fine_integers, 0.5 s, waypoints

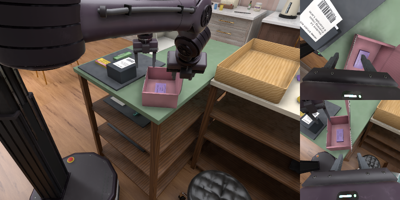R 565 -76 218, 9 57 -82, 99 -15 1, 45. L 450 205 121, 1 0 -100, 100 5 1, 71. Base. Camera 417 -625 544, 6 79 -61, 100 -6 1
56500,-7552,21842,-20247,-17442,-6507,4450,44965,20457,12115,21659,22698,114,7087,0,0,0

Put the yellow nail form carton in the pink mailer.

56460,-7474,21832,-20261,-17453,-6507,4450,32970,31424,12257,17389,26141,-76,7587,-3,-3,-1
